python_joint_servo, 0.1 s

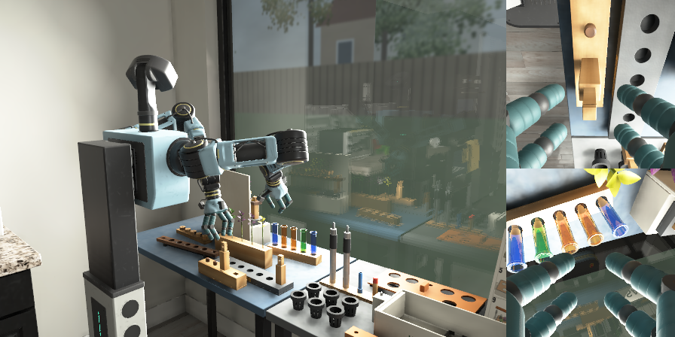R joints 108 58 -122 121 63 -43 -10, 516 -163 247, 51 27 -81, 0 95 32, 23, tips 19 -20 131, 19 19 131, -19 19 131, -19 -20 131. L joints 116 -7 -125 117 -88 34 118, 269 -91 174, 0 -24 -97, 100 0 0, 40, tips 19 28 131, 19 -28 131, -19 -28 131, -19 28 131. Torso joints 804. Base. Camera -636 -1184 673, 69 70 -18, 71 -71 -2
right.servo_j([1.877, 1.012, -2.125, 2.104, 1.092, -0.752, -0.172])
right.gripper.move(0.023)
right.move_thumb(0.019, -0.020, 0.131)
right.move_index(0.019, 0.019, 0.131)
right.move_middle(-0.019, 0.019, 0.131)
right.move_ring(-0.019, -0.020, 0.131)
left.servo_j([2.023, -0.115, -2.179, 2.040, -1.538, 0.589, 2.053])
left.gripper.move(0.040)
left.move_thumb(0.019, 0.028, 0.131)
left.move_index(0.019, -0.028, 0.131)
left.move_middle(-0.019, -0.028, 0.131)
left.move_ring(-0.019, 0.028, 0.131)
torso.move(0.804)
base.move(0.000, 0.000, 0.000)

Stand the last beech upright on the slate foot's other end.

right.servo_j([1.894, 0.956, -2.135, 1.970, 1.338, -0.584, -0.566])
right.move_thumb(0.019, -0.020, 0.132)
right.move_middle(-0.019, 0.020, 0.132)
left.servo_j([2.022, -0.122, -2.185, 2.039, -1.559, 0.577, 2.077])
left.move_index(0.019, -0.029, 0.131)
left.move_middle(-0.019, -0.029, 0.131)
left.move_ring(-0.019, 0.029, 0.131)
torso.move(0.805)
